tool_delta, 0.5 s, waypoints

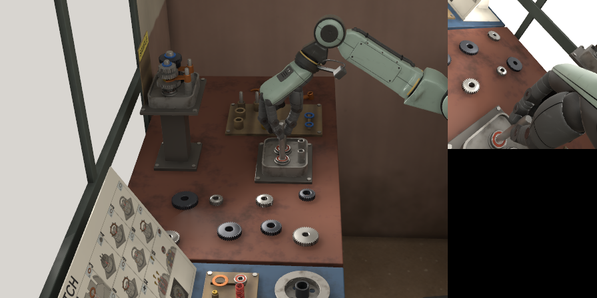R 94 957 1526, 0 100 0, -97 0 -25, 2, tips 20 45 149, 32 64 151, 8 67 150, -14 52 67. Base. Camera 1079, -3 55 83, 100 5 0

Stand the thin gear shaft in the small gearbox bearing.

R499499510500500500499t502516495i498491497m499492496r500500500 B500500500
